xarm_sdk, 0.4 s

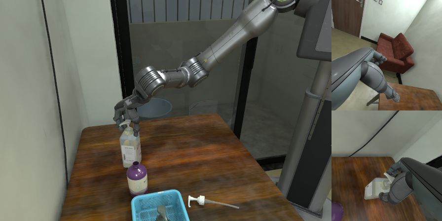R 543 -644 171, -1 0 -100, -5 -100 0, 56, tips 17 19 148, 25 92 150, 5 93 149, -15 90 145, -32 94 130. L 645 322 328, 71 -47 -52, -51 -85 8, 114, tips 18 13 147, 25 -124 148, 5 -124 149, -15 -125 145, -33 -123 122. Camera 1051 -113 647, -72 -50 -48, -56 83 -2
right.set_servo_cartesian([542.7, -643.6, 170.9, -179.9, 0.4, -3.0])
right.set_gripper_position(415)
right.move_thumb(17.5, 19.3, 147.9)
right.move_index(25.3, 92.5, 149.5)
right.move_middle(4.7, 93.1, 148.9)
right.move_ring(-14.8, 90.0, 144.8)
right.move_little(-32.4, 94.0, 130.4)
left.set_servo_cartesian([645.2, 321.7, 328.1, 171.7, -58.1, -23.9])
left.set_gripper_position(850)
left.move_thumb(17.9, 12.6, 147.0)
left.move_index(25.1, -124.1, 148.4)
left.move_middle(4.8, -124.5, 149.1)
left.move_ring(-14.9, -125.3, 144.6)
left.move_little(-33.4, -122.9, 122.4)

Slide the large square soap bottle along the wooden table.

right.set_servo_cartesian([539.4, -642.7, 171.4, -179.5, 0.0, 49.2])
right.set_gripper_position(424)
right.move_thumb(17.6, 18.5, 147.9)
right.move_index(25.3, 93.1, 149.5)
right.move_middle(4.7, 93.6, 148.9)
right.move_ring(-14.8, 93.4, 144.8)
right.move_little(-32.3, 95.9, 130.4)
left.set_servo_cartesian([643.9, 321.5, 328.8, 171.7, -58.2, -24.0])
